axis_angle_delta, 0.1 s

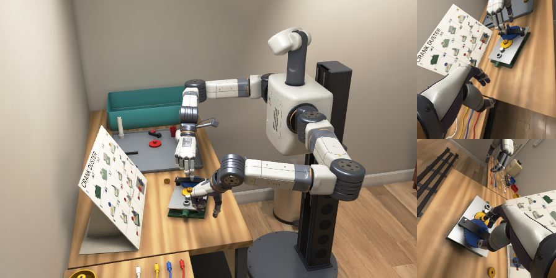R 497 120 99, 1 4 -100, 29 96 4, 44, tips 15 13 125, 23 83 127, 5 63 118, -10 40 66, -21 39 59. L 489 411 132, 0 0 -100, -64 77 0, 40, tips 15 -20 124, 23 -75 125, 6 -75 125, -10 -41 65, -22 -39 59. Base. Camera 677 1453 926, -16 -88 -45, -98 20 -2

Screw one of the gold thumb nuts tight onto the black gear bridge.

right position: 0.0 0.0 0.0; gripper: 6.9; thumb: 0.0 -2.5 -0.2; index: -0.7 2.3 -0.3; middle: 0.1 -1.9 -3.8; ring: 0.0 -0.1 -0.1; little: 0.0 0.0 0.0
left gripper: 4.0; thumb: 0.0 0.0 0.0; index: 0.0 0.0 0.0; middle: 0.0 0.0 0.0; ring: 0.0 0.0 0.0; little: 0.0 0.0 -0.1
base: 0.0 0.0 0.0
